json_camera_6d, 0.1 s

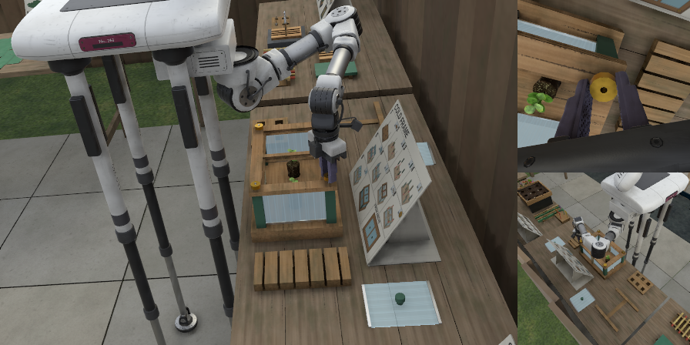R 188 7 1479, 12 82 55, 47 45 -76, 25. Base. Camera 1058, -11 -82 -56
{"arm": {"position": [0.188, 0.007, 1.479], "rotation": [0.875, -0.352, 0.331, 0.468, 0.445, -0.763], "gripper": 0.025}, "base": [0.000, 0.000, 0.000]}

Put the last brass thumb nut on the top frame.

{"arm": {"position": [0.189, 0.009, 1.481], "rotation": [0.875, -0.352, 0.331, 0.468, 0.446, -0.763], "gripper": 0.000}, "base": [0.000, 0.000, 0.000]}
